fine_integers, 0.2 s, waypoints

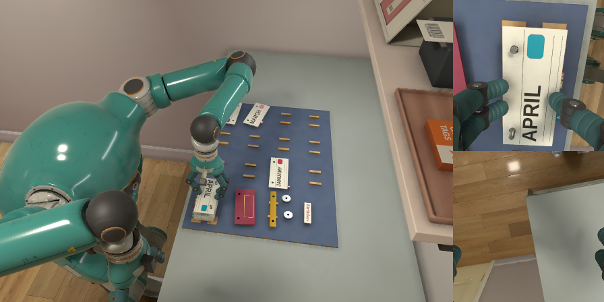R 371 -345 1073, 0 0 -100, 0 100 0, 126, tips 0 -75 146, 12 74 147, -12 74 147. L 369 59 883, 1 -3 -100, -99 -13 -1, 38, tips 0 28 146, 12 -27 147, -12 -27 147. Base. Camera 615 -611 1754, -19 68 -70, 96 27 0
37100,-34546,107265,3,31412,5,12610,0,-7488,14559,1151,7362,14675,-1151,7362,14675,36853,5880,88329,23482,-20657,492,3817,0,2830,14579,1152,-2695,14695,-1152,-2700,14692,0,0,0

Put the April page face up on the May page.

37104,-34557,107263,10,31413,-1,12610,0,-7487,14560,1151,7360,14675,-1152,7361,14675,36854,5879,87491,23470,-20662,499,2336,0,1340,14192,1152,-1597,14424,-1152,-1603,14421,-7,12,1
